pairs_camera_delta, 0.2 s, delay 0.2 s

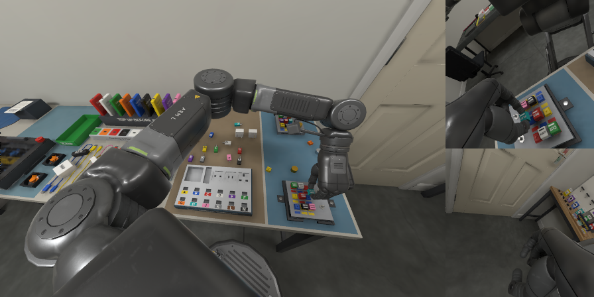R 577 295 196, 7 63 77, 75 -55 37, 10, tips 18 29 107, 18 65 108, 7 43 74, -10 40 66, -21 39 59. L 264 124 434, 6 63 78, 7 -78 62, 4, tips 15 -33 124, 16 -60 126, 6 -44 66, -10 -41 59, -21 -41 54. Base. Head 37 46. Camera 500, -7 -63 -77

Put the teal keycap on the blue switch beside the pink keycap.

R: position x=+0 y=+0 z=+0 grip=+1 thumb thumb_x=+0 thumb_y=+0 thumb_z=+0 index index_x=+0 index_y=+0 index_z=+0 middle middle_x=+0 middle_y=+0 middle_z=+0 ring ring_x=+0 ring_y=+0 ring_z=+0 little little_x=+0 little_y=+0 little_z=+0 | L: position x=+3 y=+9 z=+6 rotation rx=-0.5 ry=+0.6 rz=-0.1 grip=-4 thumb thumb_x=+1 thumb_y=-7 thumb_z=-2 index index_x=+1 index_y=+7 index_z=-2 middle middle_x=+0 middle_y=+0 middle_z=+0 ring ring_x=+0 ring_y=+0 ring_z=+1 little little_x=+1 little_y=+0 little_z=+1 | base forward=+0 left=+0 turn_left=+0.0
